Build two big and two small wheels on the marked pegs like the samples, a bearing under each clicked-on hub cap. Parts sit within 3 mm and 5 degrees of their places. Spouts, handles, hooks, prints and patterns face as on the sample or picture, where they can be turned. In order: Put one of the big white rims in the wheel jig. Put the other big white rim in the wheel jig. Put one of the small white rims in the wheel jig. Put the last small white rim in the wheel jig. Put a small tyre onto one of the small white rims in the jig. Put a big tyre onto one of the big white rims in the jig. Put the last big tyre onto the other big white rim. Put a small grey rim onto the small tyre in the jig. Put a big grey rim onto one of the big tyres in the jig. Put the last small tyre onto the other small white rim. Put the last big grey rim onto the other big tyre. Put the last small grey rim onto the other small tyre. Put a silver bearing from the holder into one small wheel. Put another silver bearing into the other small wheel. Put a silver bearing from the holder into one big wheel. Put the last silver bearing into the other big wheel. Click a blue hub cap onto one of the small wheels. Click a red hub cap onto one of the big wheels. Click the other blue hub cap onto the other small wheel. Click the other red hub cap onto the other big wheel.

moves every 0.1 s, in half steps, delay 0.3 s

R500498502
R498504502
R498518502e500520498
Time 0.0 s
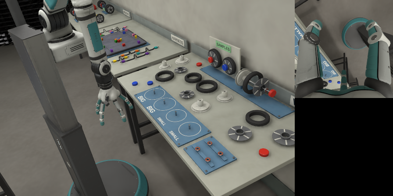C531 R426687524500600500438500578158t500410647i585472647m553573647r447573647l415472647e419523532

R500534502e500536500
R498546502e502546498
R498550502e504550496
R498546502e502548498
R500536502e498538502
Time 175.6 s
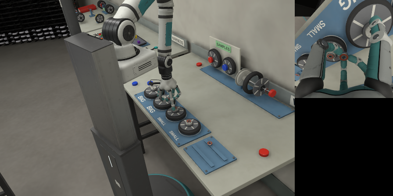C531 R495719587501600499591500542022t500482633i593470643m511515633r489515633l407470643e506556596

R479504545
R487506526
R494508512
R500506502
R500504498
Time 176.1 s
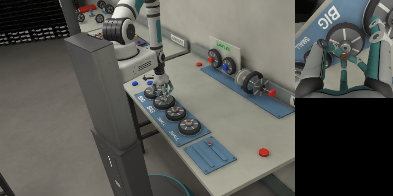C531 R487721605501600500591500542022t500482633i593470643m511515633r489515633l407470643e489556608

R500500498
hold
hold
hold
hold
R500498496
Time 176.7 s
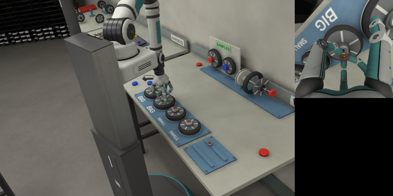C531 R486722606500600500591500543022t500482633i593470643m511515633r489515633l407470643e488558609

R502498494
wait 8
R498508496
R498516496
R500518496m499496498l500500499
R500514498
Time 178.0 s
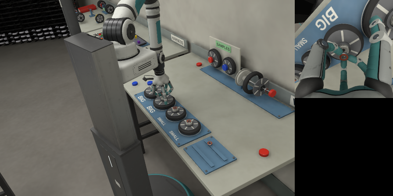C531 R487722605500600500591500543022t500482633i593470643m511515633r489515633l407470643e488557609

R500510498
R500506496t500503498m499497498r501498498
Rt500501499m499499499r500499499l500500501
R500500498t500499500m500501500r499500500l500500501
Rr499501500
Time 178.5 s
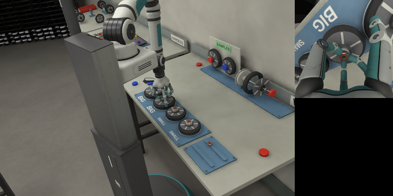C531 R486726605500600500590500543022t500481633i593470643m512515633r489515633l407470643e489562611

Rt500499500m501501500
Rt500498500m501501500r499501500
R500498498m502502500r499502500
R500490496t500498501m502502501
R500482496t500501500i519494486m499499500r501499500l480494485
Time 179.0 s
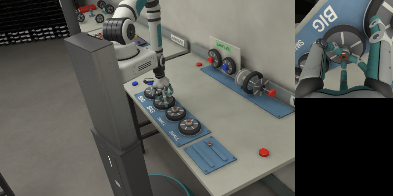C531 R486727605500600500590500543024t500480632i593470643m512516632r488516632l407470644e489562611

R500486496t500505500m497497500r503496500
R500494498m496496500
Rt500505500i507498494m497496500r503496500
Rt500505500m497496500r503496500l498499498
Rt500501500m499499500r501500500
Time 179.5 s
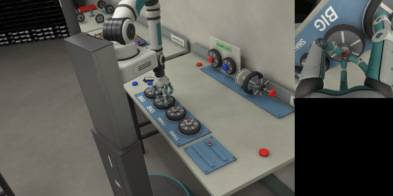C531 R486724605500600500591500543024t500480633i606466635m512516633r488516632l394466635e489560610

Rt500502498i498501502m498498498r502498498l502500502
Rt500501500i501500500m499499500r501499500l499500500
Rt500501500i500499500m499499500r500499500l500500501
Rt500502499i497501503m499498499r501498499l503501503
Rt500503498i494502505m498498498r502498498l506502505
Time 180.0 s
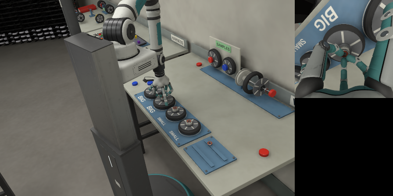C531 R487724605500600500591500543013t500486632i612464630m508512632r492512632l388463630e489560610

Ri494502505l506502505
R500502496i494502505l506502505
R500506496t500498502i505498495m500501501r500501501l495498495
R500508498t500499502i506498495m500500501l494498495
R500512498t500501500i501500499m499499500r501499500l499500499
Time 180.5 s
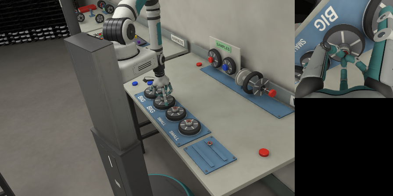C531 R487724605500600500591500543007t500489630i607465634m507510631r493510631l393465634e489560610

R500512498t500499501i503499497m500500501r500500501l497499497
R500512496
Rt500497503i503499497m501502503r500501503
hold
Rt500496504m501503504r500502504
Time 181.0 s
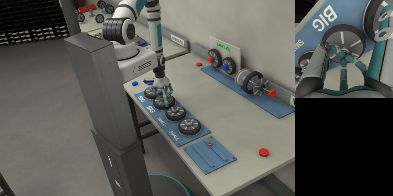C531 R487726605500600500591500543006t500490630i610464631m507508630r493509630l390464631e489562611

R498508496t500493504m503506504r498505504
R498500496t500488505m506510505r495509505
R498492494t500487505m507512505r494510505
R502486488t500489503m506511503r494510503
R507480480t500498500m503505501r497506502
R517480461500498500500t500500498m501501498r499502498
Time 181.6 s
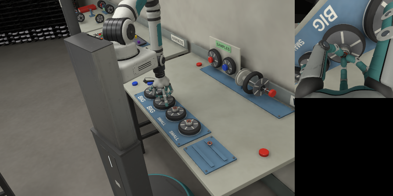C531 R487726605500600500591500543016t500483633i613463629m509513633r491513633l387463629e489561610

R528484441500494500500t500499498m501500498r498501498
R538490421500490500500
R543494411500488500500t500499499r499500499
R545498405500488500500
R545500403500488500500
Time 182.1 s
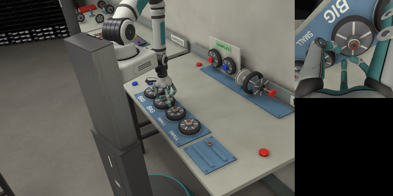C531 R492721595500600500589500546032t500476633i613463629m514519633r486520633l387463629e496558605

R543498403500488498500
R543498403500488498500
R545500403498488500500
R545500403498488500500
R545498405498488498500
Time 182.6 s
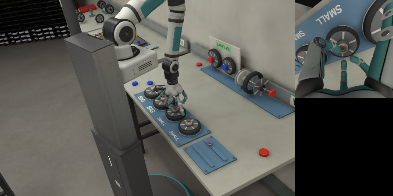C531 R504721569500600501583500556033t500476632i613463629m514520633r486520633l387463629e520559583

R545498405498488498500
R545500405498488500500
R547502405498488500500
R547502405500488498500
R547504407500488498500
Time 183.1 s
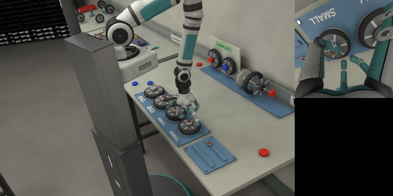C531 R517721542500600500576500565033t500476632i613463629m514520633r486520633l387463629e534558548

R545508407498488500500
R543512409498488500500
R539518417498488500500
R534524429498488500500
R526530447500490498500
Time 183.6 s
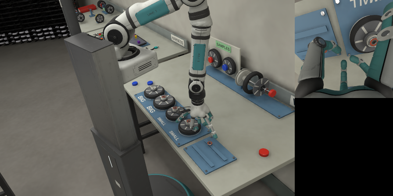C531 R530723516500600501567500574033t500476632i613463629m514520633r486520633l387463629e533558517

R515532468500492498500
R506526486
R502518496
R500510500
hold
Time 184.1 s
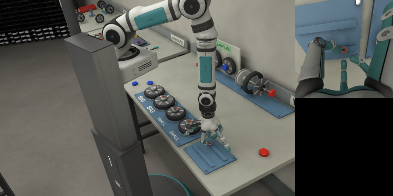C531 R538731501500600500560500580033t500476632i613463629m514520633r486520633l387463629e532566503

hold
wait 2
R498500502
R496500504
hold
hold
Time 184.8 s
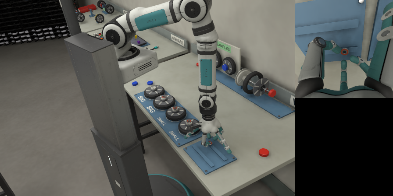C531 R538733500500600500560500580033t500476632i613463629m514520633r486520633l387463629e532568502

hold
R498504500
R498512502
R498516502
R498516500
R500512500
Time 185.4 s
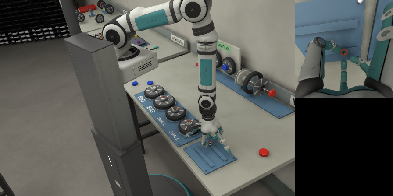C531 R538733501500600500560500580033t500476632i613463629m514520633r486520633l387463629e532569503

R498510500
hold
hold
hold
Rt500504500m499498501r502497500
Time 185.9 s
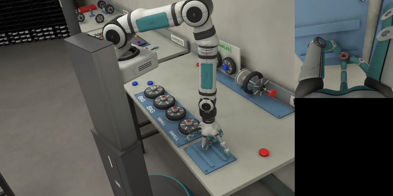C531 R538738501500600500560500580033t500476632i613463629m514520632r486520633l387463629e533573502

Rt500505500m498496501r503496500
Rt500505500r503496500
Rt500504500m497496500r503496500
Rt500504500m497496500r503496500
Rt500500499m500499500r501499499
Rt500502498i498501502m499499499r501498498l502501503
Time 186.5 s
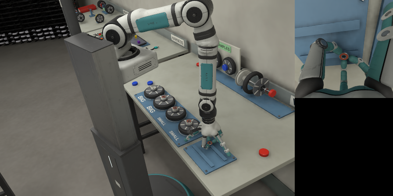C531 R538738501500600500560500580025t500480632i613463629m512517632r488517633l387463629e533573502

Rt500503497i496501504m499498498r502498497l505502505
R498498500t500504498i494502505r502497498l506502505
R498494500i494502505l506502505
R498488502i494502505l506502505
R498480502i494502505l506502505
R494470508i494502504l506502504
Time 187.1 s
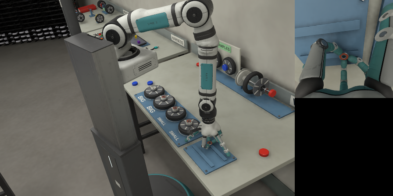C531 R537738501500600500560500580022t500481632i609464632m511515632r489515633l391465633e533573502

R489456520i494502504l506502504
R481448539i494502504
R470450561i494502504l505501503
R460458577
R459466585
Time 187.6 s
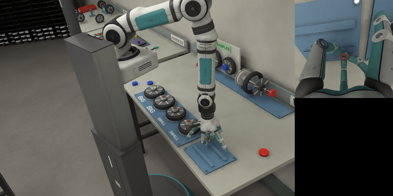C531 R537731503500600500560500580022t500481632i600467639m511515632r489515633l400468639e532566504

R457476589i498501501l503501501
R455484591
R455490591
R455494591
R453496591
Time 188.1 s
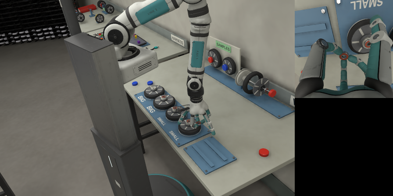C531 R527720524500600500560500580022t500481632i595469643m511515632r489515633l405469642e533556523

R453498591
R455498589
R455498589
R455500591
R457500591
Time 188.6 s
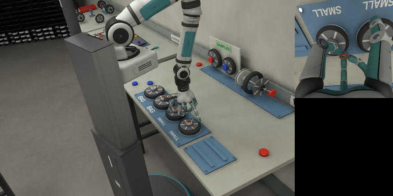C531 R514719550500600499560500580022t500481632i594470643m511515632r489515633l407469643e532556554

R457498589
R457498589
R457500589
R459500591
R459498591
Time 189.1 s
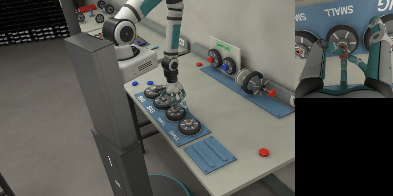C531 R502719575501600499560500580022t500481632i594470643m511515632r489515633l407469643e516556587

R459498589
R457498587
R457498589
R459500589
R459500589
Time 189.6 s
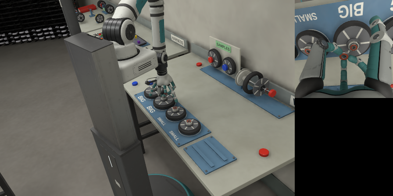C531 R490719601501600500560500580022t500481632i594470643m511515632r489515633l407469643e492555606

R459500585
R462500579
R468502569
R474502553
R481504535
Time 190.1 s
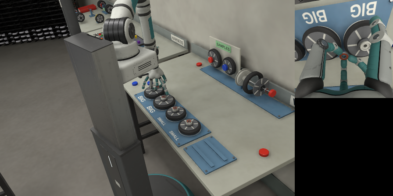C531 R478719626500600500560500580022t500481632i594470643m511515632r489515633l407469643e474556613

R491508518
R496508506
R498504498
R500500498
hold
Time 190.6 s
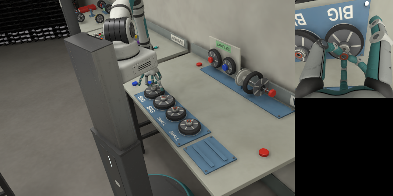C531 R471721640500600500560500580022t500481632i594470643m511515632r489515633l407469643e467559617

R500498498
hold
hold
hold
R500498496
R502498494
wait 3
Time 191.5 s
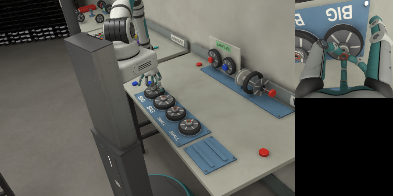C531 R471722640500600500560500580022t500481632i594470643m511515632r489515633l407469643e467560617

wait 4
Rt500504497m499499500
R500502496
R500510498
R502516498
R500516498
R500512498
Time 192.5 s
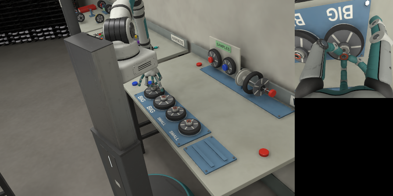C531 R471722640500600500560500580022t500482632i594470643m511516633r489515633l407469643e467560617

R500508498
R500504496t500501499r501498499
Rt500501500m500499500r500499500
Rt500499500m500501500r500501500
Rm501501500r499501500
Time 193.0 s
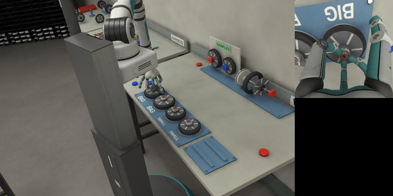C531 R471727640500600500560500580022t500482632i594470643m511516633r489515633l407469643e468564618

Rt500499499m501502500r499501500
Rt500499499r498502500
R500494498m502502501
R500486498r498502501
R500482496t500502501i519493486m498498500r502497500l481494486
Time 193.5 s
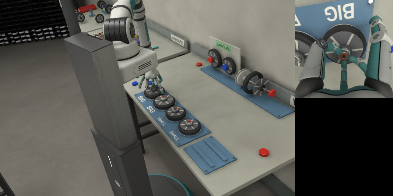C531 R471727640500600500560500580024t500480632i594470643m512516632r489516632l407469643e468564618

R500488496t500504501m497496500r503496500
hold
Rt500504501m497496500r503496500l493498495
Rt500505500m497496500r503496500
Rt500501499i501500500m499499499r501499499
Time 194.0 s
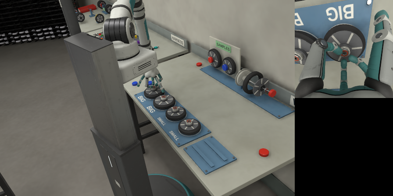C531 R471724639500600500560500580023t500481632i606465635m512516633r489516633l394465634e468562617

Rt500503498i496502503m498497498r502497498l504501504
Rt500501500i500501500m499498500r501498500l501500500
Rt500502499m499498499r501498499l501500500
R500500498t500502499i500500499m499498499r501498499l502501502
R500504498t500500501i504498496m499500501r500500501l497499497
